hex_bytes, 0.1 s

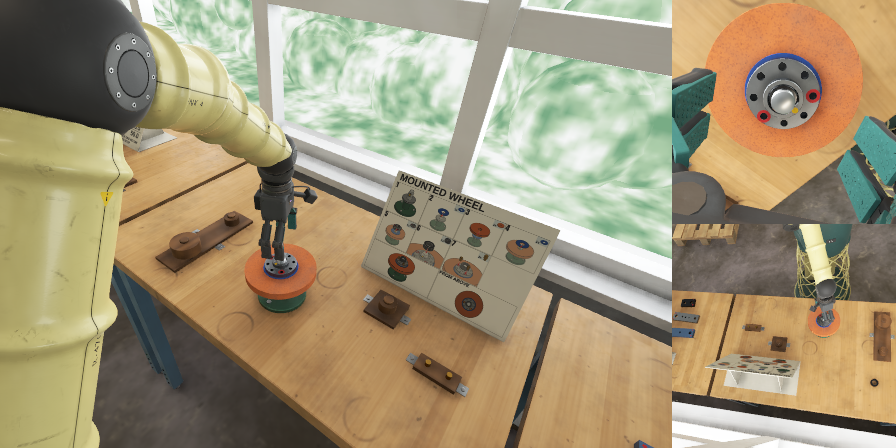R -102 570 660, 0 100 0, -15 0 -99, 103. Base. Camera 760, 3 61 79, 100 -5 0

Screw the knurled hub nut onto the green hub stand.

80080080080080080013A84F8007F7
